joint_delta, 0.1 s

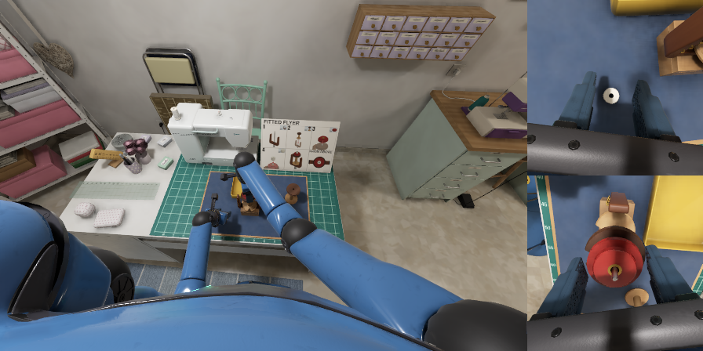R joints -38 36 56 0 -92 109, 519 131 202, 0 0 -100, 94 33 0, 66. L joints 12 -11 90 15 -49 151, 463 249 77, 53 -9 -84, -17 -98 0, 42. Torso joints 788. Base. Camera 101 9 977, 56 7 -83, 13 -99 0

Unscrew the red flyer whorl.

R500500500500500608460 B500500500
